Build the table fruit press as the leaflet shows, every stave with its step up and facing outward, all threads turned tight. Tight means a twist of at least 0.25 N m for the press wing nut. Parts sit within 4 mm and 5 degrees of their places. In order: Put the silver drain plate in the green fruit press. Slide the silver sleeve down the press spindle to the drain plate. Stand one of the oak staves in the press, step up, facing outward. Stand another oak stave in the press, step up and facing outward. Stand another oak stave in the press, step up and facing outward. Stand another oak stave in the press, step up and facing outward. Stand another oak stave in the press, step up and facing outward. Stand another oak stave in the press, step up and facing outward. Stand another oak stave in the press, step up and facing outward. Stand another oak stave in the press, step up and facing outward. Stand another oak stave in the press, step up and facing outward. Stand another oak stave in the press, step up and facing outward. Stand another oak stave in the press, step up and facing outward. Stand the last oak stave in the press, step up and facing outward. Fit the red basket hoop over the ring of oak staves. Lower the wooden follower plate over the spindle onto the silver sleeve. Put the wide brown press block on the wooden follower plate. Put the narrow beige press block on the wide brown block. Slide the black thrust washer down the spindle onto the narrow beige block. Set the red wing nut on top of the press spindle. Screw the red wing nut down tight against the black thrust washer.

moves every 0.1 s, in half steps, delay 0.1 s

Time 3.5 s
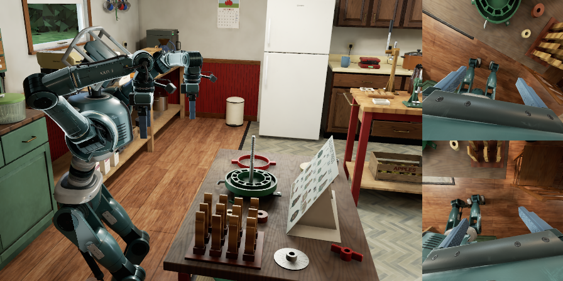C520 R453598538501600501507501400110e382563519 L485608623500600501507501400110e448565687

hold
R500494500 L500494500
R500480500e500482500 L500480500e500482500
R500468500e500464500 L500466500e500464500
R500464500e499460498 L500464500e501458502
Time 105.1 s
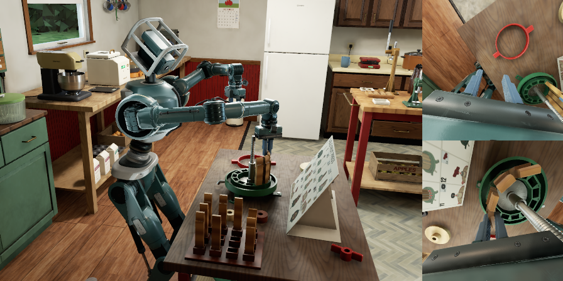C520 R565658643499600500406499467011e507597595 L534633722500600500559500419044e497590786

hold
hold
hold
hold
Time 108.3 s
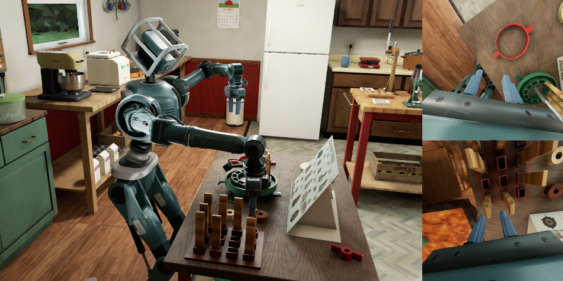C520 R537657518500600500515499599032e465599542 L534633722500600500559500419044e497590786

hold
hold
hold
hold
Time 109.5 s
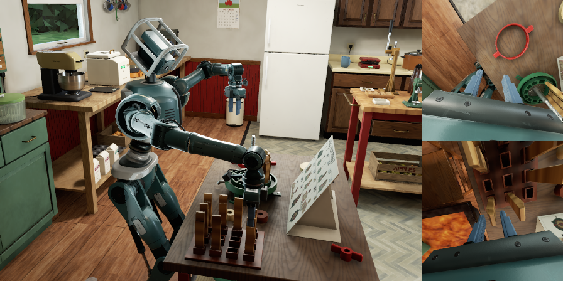C520 R536666516499600500518500598032e466602542 L534633722500600500559500419044e497590786

hold
hold
hold
hold
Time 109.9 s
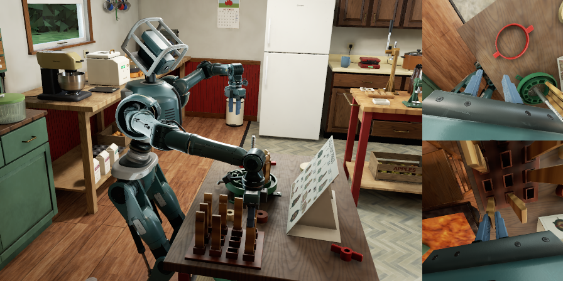C520 R536667516499600500518500598011e466603542 L534633722500600500559500419044e497590786

hold
R500498500
R500486500
R500468500
R500440502e500470502
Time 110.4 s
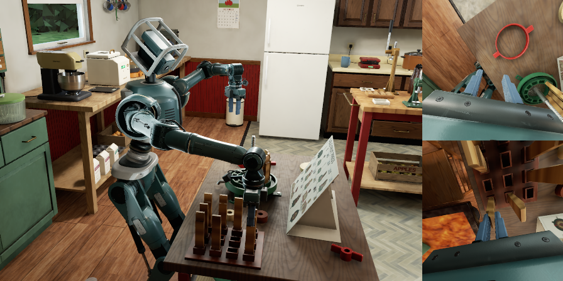C520 R536665516500600500518500598011e466602542 L534633722500600500559500419044e497590786

R501416504
R503398511500494500500
R507392520500490502500
R514388528500484502500
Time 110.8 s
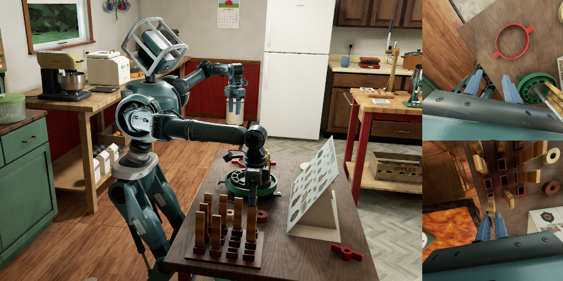C520 R537646517500600500515500599011e466595543 L534633722500600500559500419044e497590786

R518386535500480502500
R521396549500474502500
R526414562499468504500
R531444582499456504500
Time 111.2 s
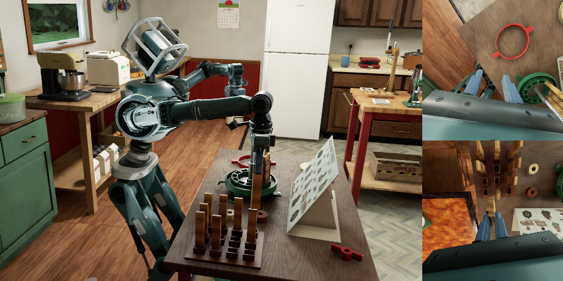C520 R541623526498600500498500600011e471585548 L534633722500600500559500419044e497590786

R539468600499446504500
R540482611499440506500
R537488615497438505500e532480537
R535490616497436503500
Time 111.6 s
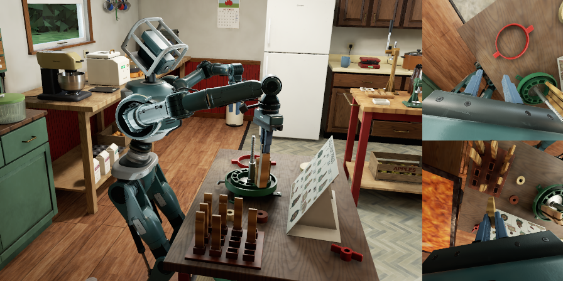C520 R549616549495600497458501591011e478580556 L534633722500600500559500419044e497590786

R532488617497436503500
R528488618497436503500
R526490620497436503500
R522490619495436503500
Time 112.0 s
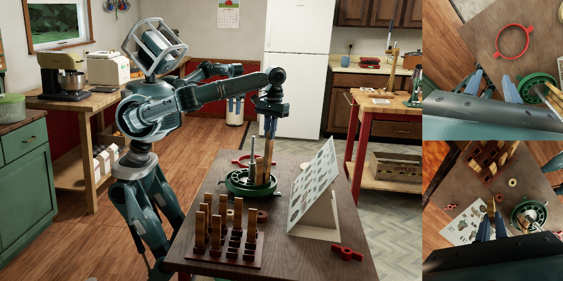C520 R556613574495600492420501560011e485577564 L534633722500600500559500419044e497590786

R517488620495436503500
R513488621495436503500
R510488622496436501500
R509488622494436500500e519482563
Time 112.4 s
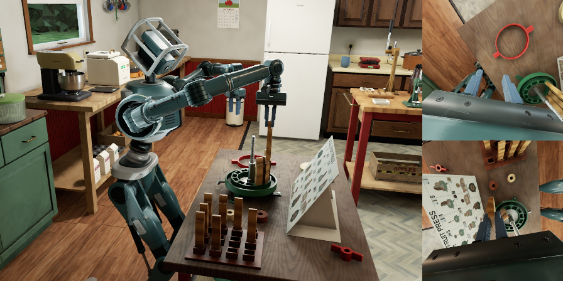C520 R559611601498599487401500515011e492575576 L534633722500600500559500419044e497590786

R504490623494436499500
R500494624496436499500
R496498623496438499500
R493502620494440499500
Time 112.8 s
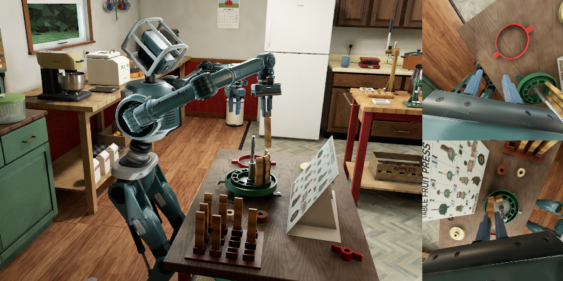C520 R559609628506599485406500466011e497572590 L534633722500600500559500419044e497590786

R489508617494440499500
R489530600497450497500
R490560574499464498500
R496590542500478500500
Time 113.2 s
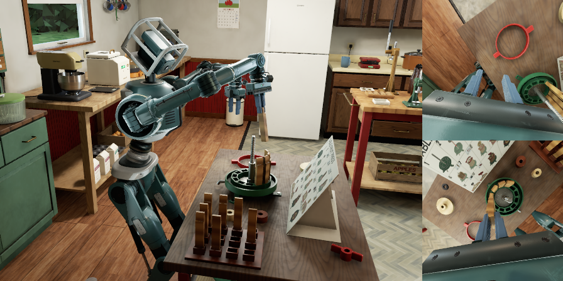C520 R557614651514598485427500432011e500572603 L534633723500600500559500419044e497590786

R499610520500488500500
R500616508500494500500
R499608506500496500500e515540491
R499582506
